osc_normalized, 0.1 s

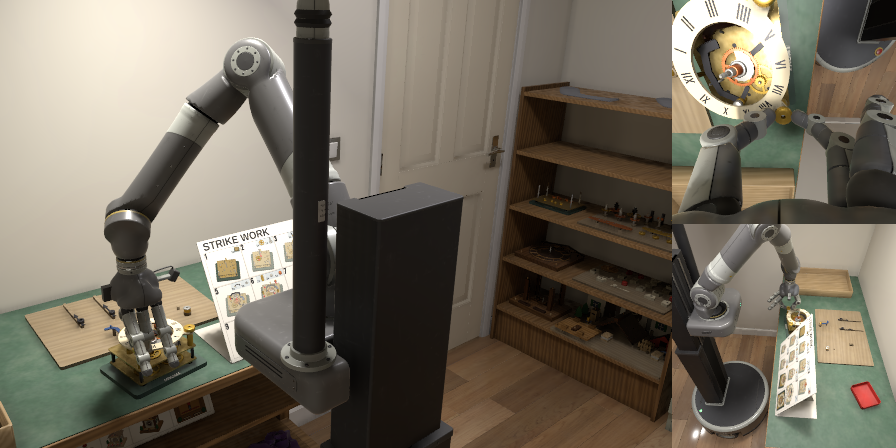R 418 246 119, 0 0 -100, -100 4 0, 20, tips 0 -24 176, 30 111 168, 0 20 178, -30 121 160. Base. Camera -746 699 842, 71 -61 -35, -65 -76 3

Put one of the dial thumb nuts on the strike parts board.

[0.001, -0.001, 0.007, 0.000, -0.001, 0.007, 0.93, 0.000, 0.000, 0.000, 0.000, 0.000, 0.000, 0.000, 0.000, 0.000, 0.000, 0.000, 0.000, 0.000, 0.000, 0.000]
